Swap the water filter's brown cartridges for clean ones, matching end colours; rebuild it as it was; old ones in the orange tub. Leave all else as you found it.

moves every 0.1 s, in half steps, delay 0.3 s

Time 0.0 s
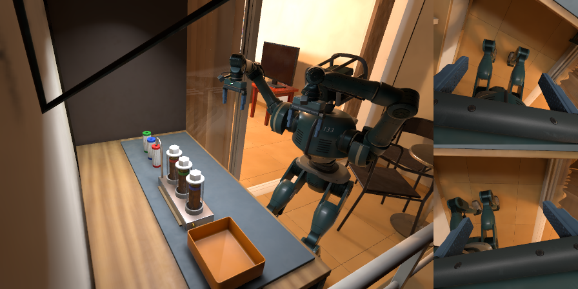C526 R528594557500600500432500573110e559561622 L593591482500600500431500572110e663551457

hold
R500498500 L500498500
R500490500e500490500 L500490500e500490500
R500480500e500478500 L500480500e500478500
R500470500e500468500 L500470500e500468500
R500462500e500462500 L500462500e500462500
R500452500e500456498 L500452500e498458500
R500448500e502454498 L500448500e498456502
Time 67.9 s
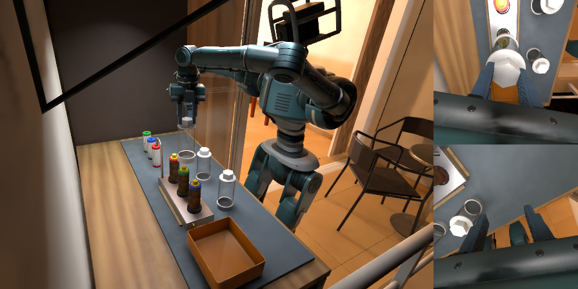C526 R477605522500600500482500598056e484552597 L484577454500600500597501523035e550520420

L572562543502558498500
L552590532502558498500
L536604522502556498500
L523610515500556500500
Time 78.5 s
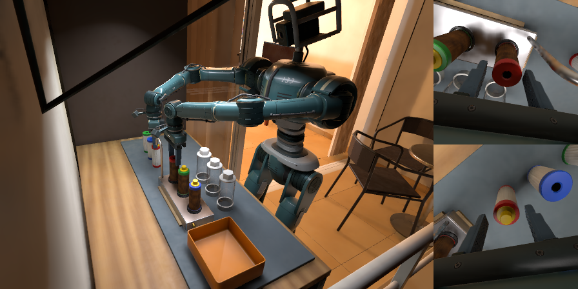C526 R439633514500600500482500598058e476562578 L468629473500600500448500585056e532560437

R500510500
hold
hold
R500500500500500500460 L500500500500500500460
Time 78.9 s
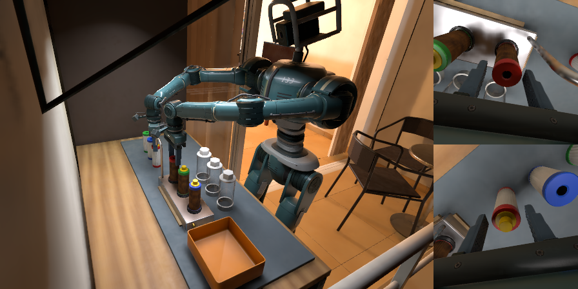C526 R439638515500600500482500598058e476564577 L468629473500600500448500585056e532560437

R500500500500500500460 L500500500500500500460
R500500500500500500460 L500500500500500500460
R500500500500500500460 L500500500500500500460
R500500500500500500490 L500500500500500500490
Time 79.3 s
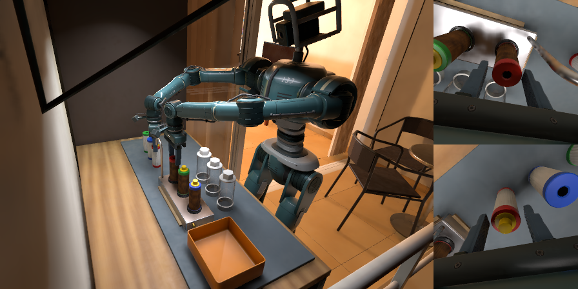C526 R439638515500600500482500598046e476564577 L468629473500600500448500585045e532560437

R500500500500500500490 L500500500500500500490
R500500500500500500490 L500500500500500500490
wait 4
R500470500 L500468500
R502438500 L500434498
R513416494 L507408493
R531416489 L520402489
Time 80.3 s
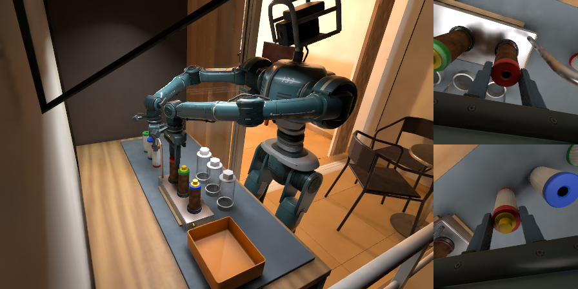C526 R439638515500600500482500598040e476564577 L468629473500600500448500585041e532560437

R552436471 L536406474
R573460454 L552416461
R579480437 L566436447502500500500
R575490427e488490453 L575452435e557460414
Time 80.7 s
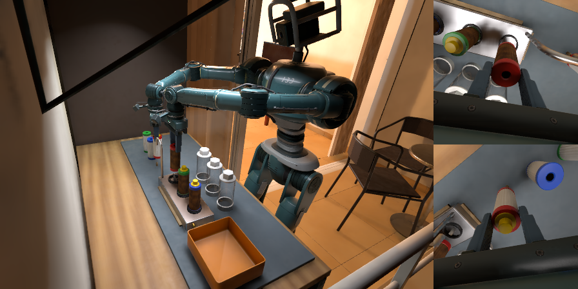C526 R442623513500600500482500598040e476558580 L470612472500600500448500585041e534550433

R563498417 L578468429
R552498410 L579478424
R537498405 L576490421
R525500407 L571496415
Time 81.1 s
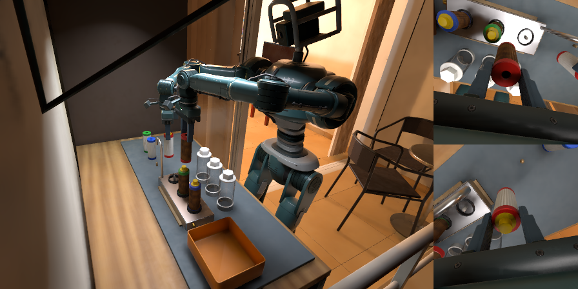C526 R460617499500600500482500598040e474555570 L485596459499600500448499585041e547539411

R513502419 L567500412
R504500437 L566500408
R500500465 L562502405
L553506404e586508456
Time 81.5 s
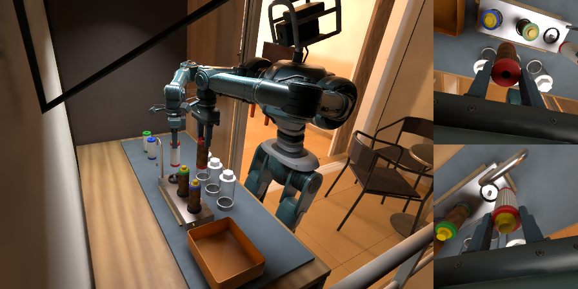C526 R466617482500600500482500598040e473556556 L499594445499600500448499585041e559538399

R498500500 L549510403e579510465
L545514402e574514472
L541526404
L534536409
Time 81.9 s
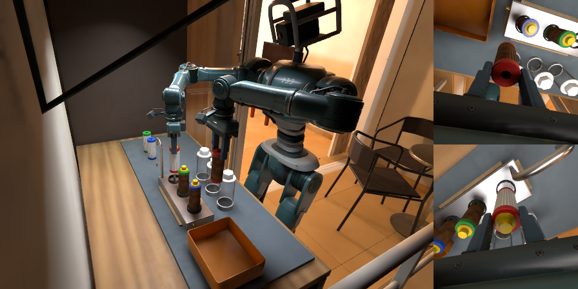C526 R467617473500600500482500598040e473556548 L512594424499600500448499585041e578540387

L522546434
L510546460
L503530483
hold
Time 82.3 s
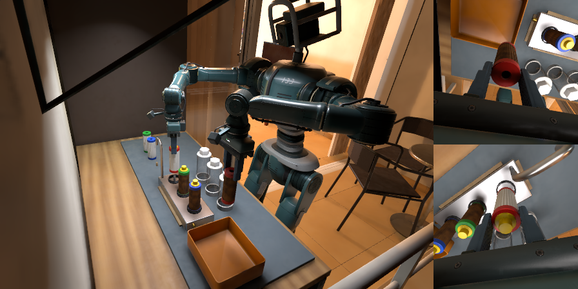C526 R467617473500600500482500598040e473556548 L521600404499600501448499585041e593545382

hold
hold
hold
R500520500 L494522499
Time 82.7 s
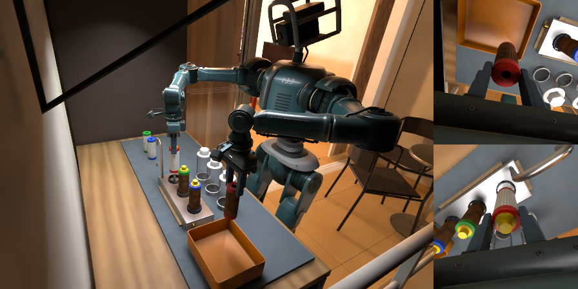C526 R467617473500600500482500598040e473556548 L522606399499600500448500585041e595548381

R500538500 L491548495
R500544500 L493572497
R500538498 L498582498e490526500
R500534500 L500584500e486524502
R502528500 L502578500500500500500
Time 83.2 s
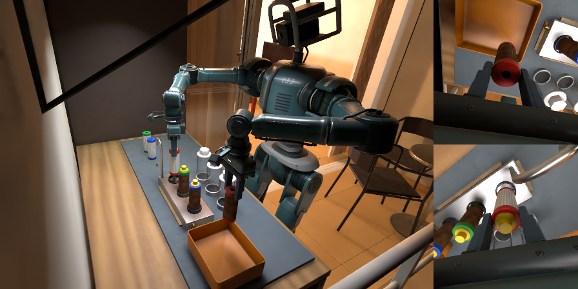C526 R467622473500600500482500598040e473559548 L521613398500600500448500585041e594551381

R500518502 L500564502
R500502500 L500544500
L500532500
L502524500
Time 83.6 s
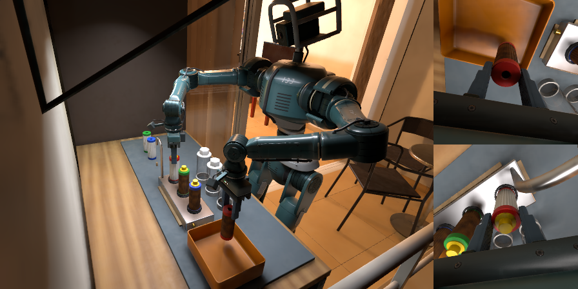C526 R467629473500600500482500598040e474562547 L521630398500600500448500585041e591557381

L500512500
hold
hold
R500502500500500500518 L500502500500500500517
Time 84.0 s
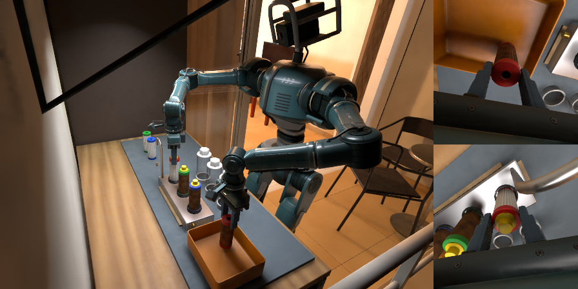C526 R467629473500600500482500598040e474562547 L521637398500600500448500585041e590559382

hold
hold
hold
hold
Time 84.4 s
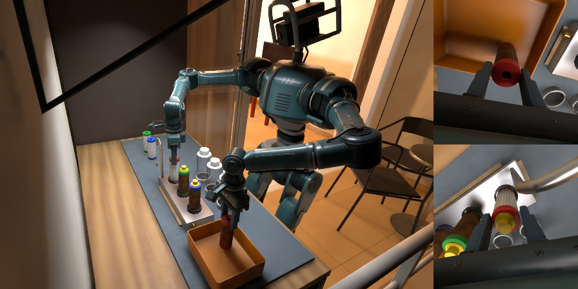C526 R467629473500600500482500598048e474562547 L521637398500600500448500585047e590559382

hold
R500482500 L500486500
R500450500 L500462500
R506424487 L500434500
R519420467 L500416500
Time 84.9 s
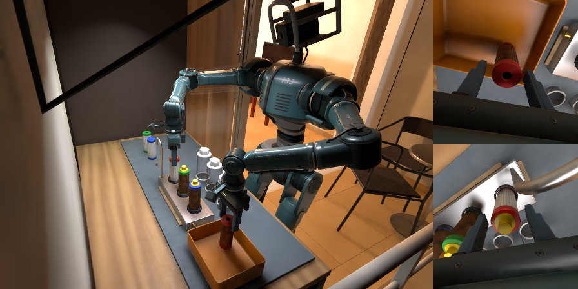C526 R467629473500600500482500598058e474562547 L521637398500600500448500585058e590559382

R535438442502500500478 L500410500
R548468421e518480422 L500412498
R552496419e523494419 L500420498
R542510432e522504436 L500436500
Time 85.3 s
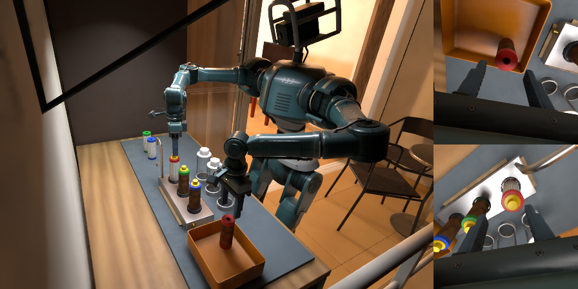C526 R470614468500600499482500598058e474556545 L521622398499600500448500585058e593554381

R527514455e517506457 L500458502
R511506480 L498482500
L500496500
hold
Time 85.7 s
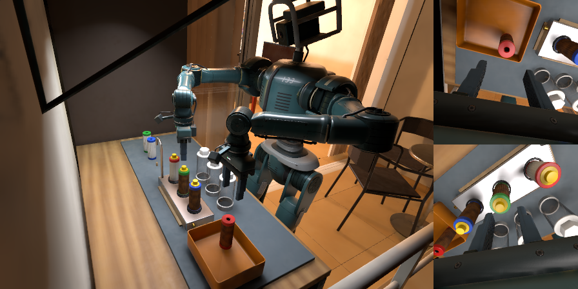C526 R480613452500600501482499598036e479554527 L521606398499600500448500585058e594547381

hold
R496526499498500498500
R494552499
R496552499
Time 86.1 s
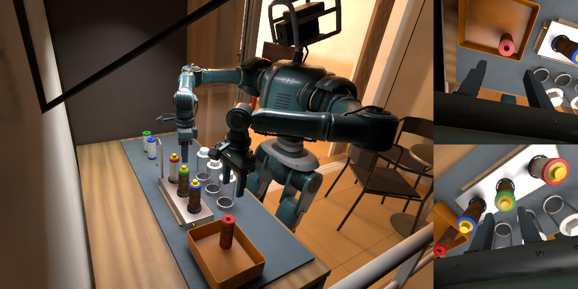C526 R480613451500600500482500598036e479554526 L521605398500600500448500585058e594547381

R500536498
R500520500
hold
hold
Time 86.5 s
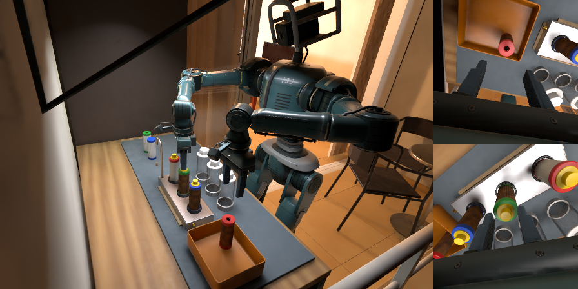C526 R479622451501600499482501598036e479559526 L521605398500600500448500585058e594547381

R500498500500500500464
hold
hold
hold
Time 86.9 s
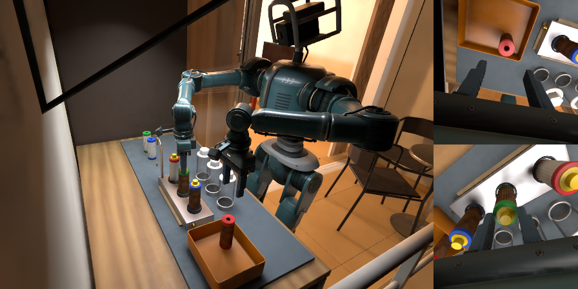C526 R479624451500600499482501598036e479560526 L521605398500600500448500585058e594547381

hold
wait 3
R498470502 L482504523
R494442511 L463506547
R476440538 L450510567e432490519
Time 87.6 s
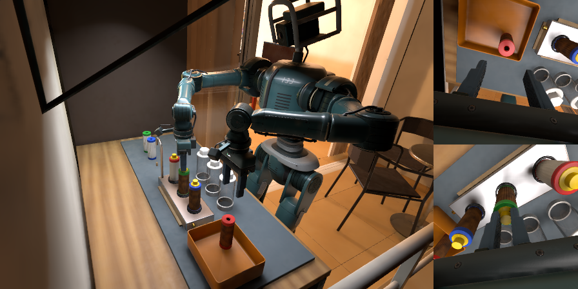C526 R479624451500600499482501598016e479560526 L521605398500600500448500585058e594547381

R458456568 L442512576
R447478586 L438512579
R444492592 L438512581
R444500594 L438514581
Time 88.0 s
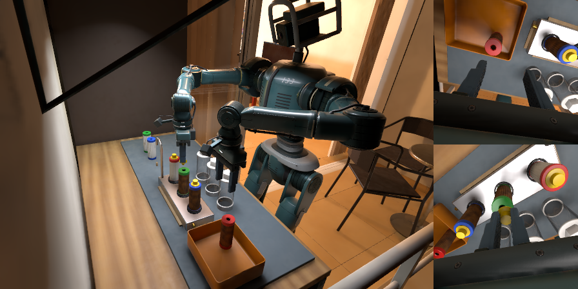C526 R477615455500600499482501598016e477555530 L514607407500600500448500585058e586547383

R444500592 L440512581
R442502594 L438512581
R442502594 L436512581
R442502594e506496576 L438512579
